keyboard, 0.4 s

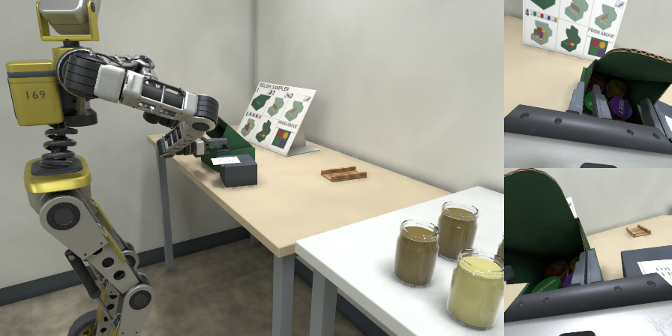R -104 337 1295, 89 1 45, 45 4 -89, 2. L -187 315 1409, 81 37 45, 50 -3 -87, 15. Base. Camera 1250, 0 32 95, 100 0 0

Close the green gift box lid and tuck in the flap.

R> x2 L> a16 r10 w12 i3 e9 j9 z3
